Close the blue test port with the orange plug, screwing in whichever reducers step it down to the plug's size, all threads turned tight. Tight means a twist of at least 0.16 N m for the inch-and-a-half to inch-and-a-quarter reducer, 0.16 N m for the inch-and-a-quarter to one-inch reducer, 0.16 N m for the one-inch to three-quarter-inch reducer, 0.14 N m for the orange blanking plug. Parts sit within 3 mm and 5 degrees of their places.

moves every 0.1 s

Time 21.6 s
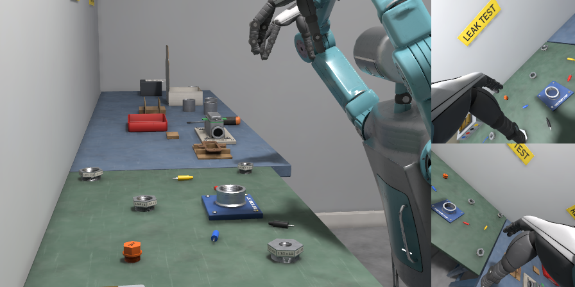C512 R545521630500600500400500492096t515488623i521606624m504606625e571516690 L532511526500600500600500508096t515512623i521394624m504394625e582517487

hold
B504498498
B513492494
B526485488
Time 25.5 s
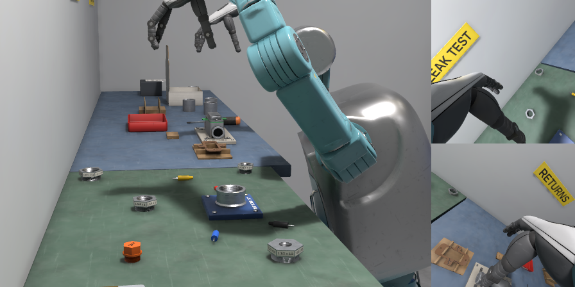C512 R502521712500600500400500506096t515488623i521606624m504606625e556531741 L483511565500600500600500494096t515512623i520394624m504405625e527517520

Li495500500m502551457
Lm502529460
hold
Lm500503491
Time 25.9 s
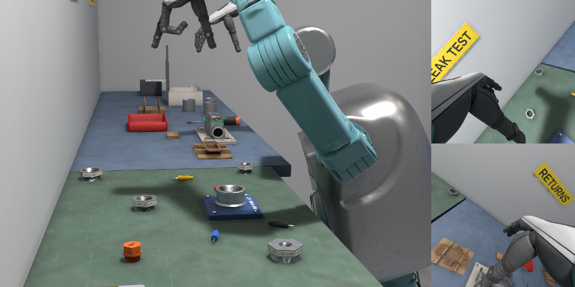C512 R502521711500600500400500506096t515488623i521606624m504606625e556531741 L483511565500600500600500494072t515512623i515395624m506456580e527517519

Lm500500494
hold
hold
L495506505500501500500t500495502i500511502
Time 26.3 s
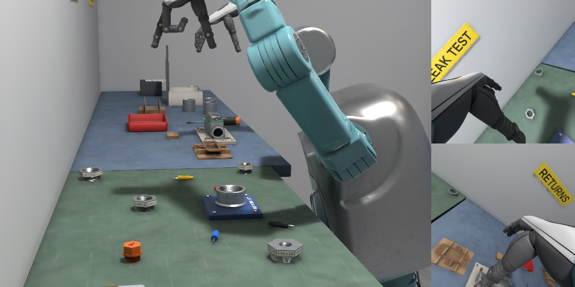C512 R502521711500600500400500506096t515488623i521606624m504606625e556531741 L483511565500600500600500494072t515512623i515395624m506456574e527517519

L488513510500503500500t500489502i500516502
L481522516500504500500t500489501
L476528521500505500500t500488500i500504500
L472532525500506500500t500499500i500501500
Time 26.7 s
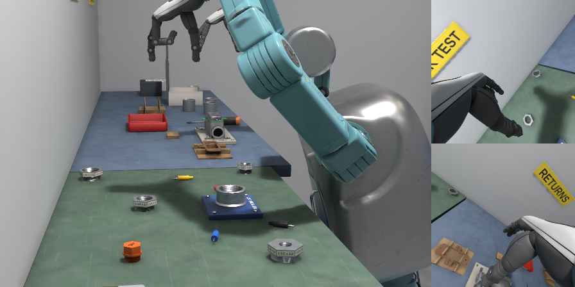C512 R502521711500600500400500506096t515488623i521606624m504606625e556531741 L476520571500600500599500489052t515500625i515410626m506456574e522521520

L469535527500507500500t500490501i500512500m501500498
L468536527500507500500t500497500i500501500m501500500
L469536527500507500500t500490500i500506500m500500499e482515509
L469535527501507500500t500501499i500495499m500500501e483515510
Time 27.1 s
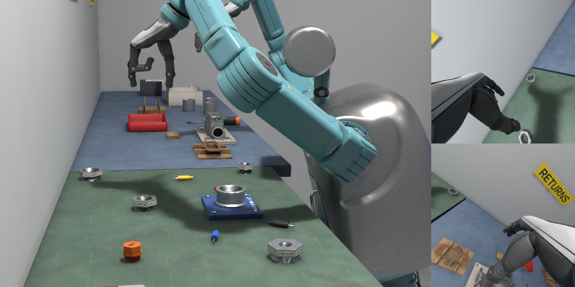C512 R502521711500600500400500506096t515488623i521606624m504606625e556531741 L463535583501600499598499479043t515493625i515414626m506456573e514527524

L469535528501507501500e483515512
L468536527500507501500
L469536527500507500500i500498500
L470536527500507500500
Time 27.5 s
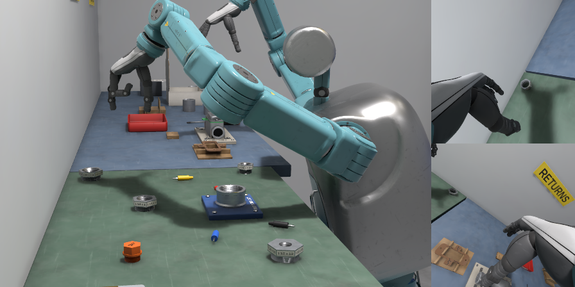C512 R502521712500600500400500506096t515488623i521606624m504606625e556531741 L451548593500600499595500470046t516495624i515412625m506456574e506534531

L469535527501506501500
L468535527501506501500
L469536527500507500500
L470536527500507500500
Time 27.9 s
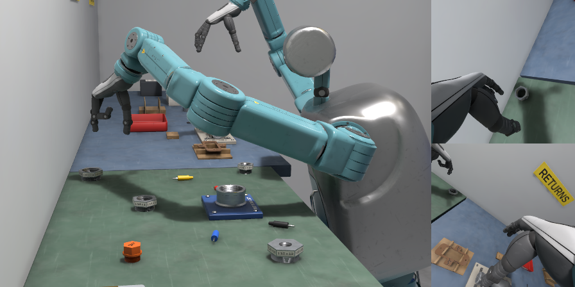C512 R502521711500600500400500506096t515488623i521606624m504606625e556531741 L436565606501600500592499460047t516495624i515411625m506456574e499542542

L470535527500507501500e489516531
L473533524500506501500
L477530520500505501500
L484526513501504501500
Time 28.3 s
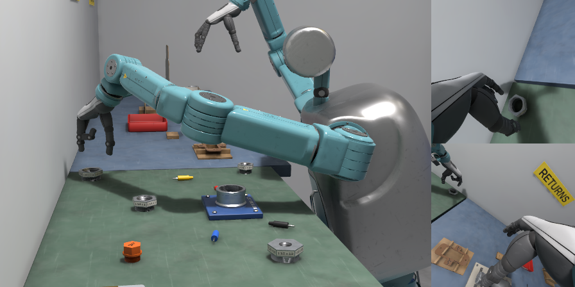C512 R502521712500600500400500506096t515488623i521606624m504606625e556531740 L425579616501600499588499452047t516495624i515411625m506456574e495549555

L490521508
L496513503
L499507502
L500503500
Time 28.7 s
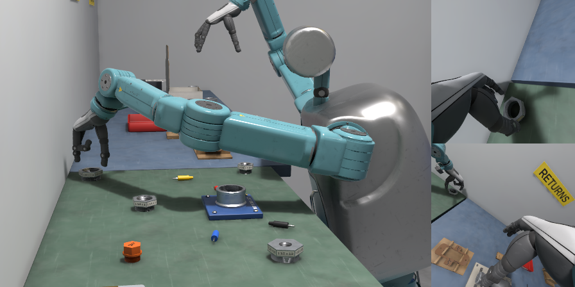C512 R502521712500600500400500506096t515488623i521606624m504606625e556531740 L422585619500600500587500450047t516495624i515411625m506456574e494553557

hold
hold
hold
L499505499t500494500i500507500
L499510498t500489500i500512500
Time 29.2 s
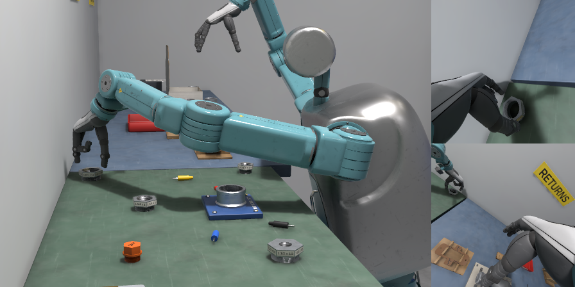C512 R503521712500600500400500506096t515488623i521606624m504606625e556531740 L422586619500600500587500450045t516494624i515412625m506456574e494553557

L499514498t500488500i500513500
L499513499t500499500i500502500
L500509499t500496500i501505500m500500498
L500507499t500495500i501506500m500500497
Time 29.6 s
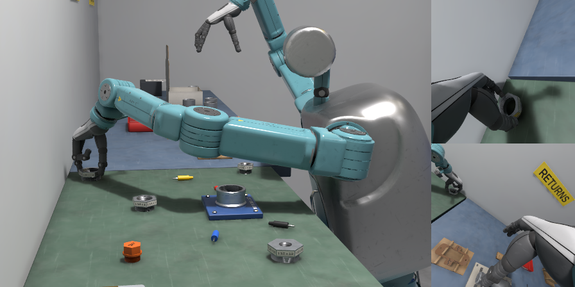C512 R503521712500600500400500506096t515488623i521606624m504606625e556531741 L422591618500600500587500450033t515487624i515421625m506456574e493556555

L500504500m500500497
L500502500t500493499i500507499m500500497
Lt500492499m500500497
Lm500500497
Lm500500497
hold
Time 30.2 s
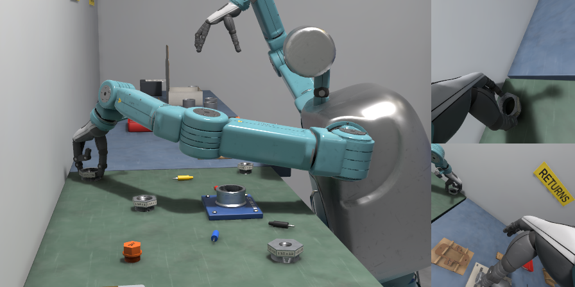C512 R503521712500600500400500506096t515488623i521606624m504606625e556531741 L422592618500600500587500450031t515485624i515423625m506456567e493556555

L500500500m500500497
L500496500
L500489500
L503480499
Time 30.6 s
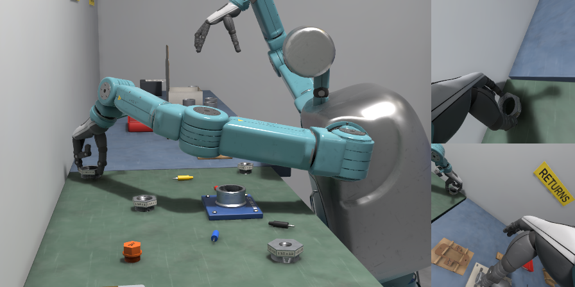C512 R502521711500600500400500506096t515488623i521606624m504606625e556531740 L422590618500600500587500450031t515485624i515423625m506456565e494556555

L508474498
L514474495e505483487
L518478494
L513486495
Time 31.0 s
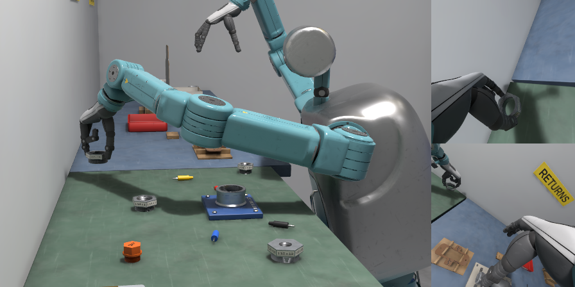C512 R503521711500600500400500506096t515488623i521606624m504606625e556531741 L428579616499600500587501450031t515485624i515423625m506456565e495550551

hold
hold
hold
B499501500
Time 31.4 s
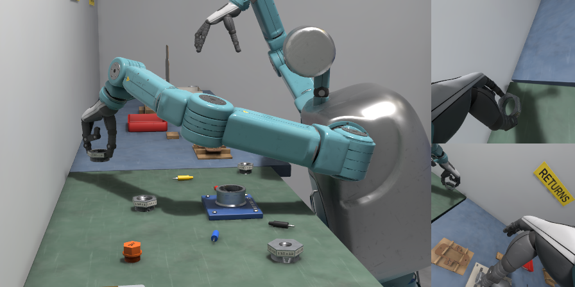C512 R502521712500600500400500506096t515488623i521606624m504606625e556531741 L428579616500600500587500450031t515485624i515423625m506456565e495549550

B492503500
B480508501
B466514501
B455518501
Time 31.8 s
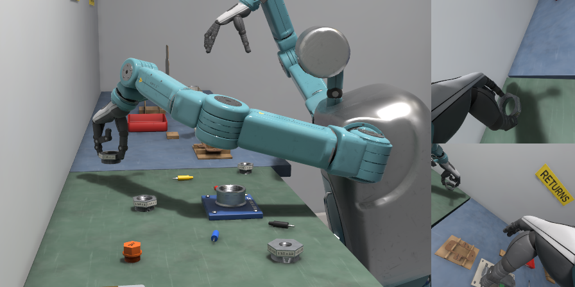C512 R512521706500600500400500505096t515488623i521606624m504606625e564531737 L439579610500600500587500450031t515485624i515423625m506456565e503549546

B448520501
B447521501
B450520501
B457518501
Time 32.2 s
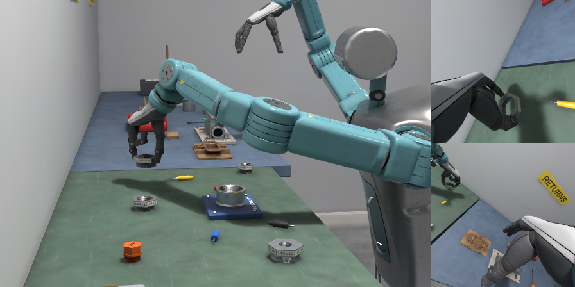C512 R535521696500600500400500505096t515488623i521606624m504606625e586531726 L461579599500600500587500451031t515485624i515423625m506456565e526549535

B468513501
B482507500
hold
hold
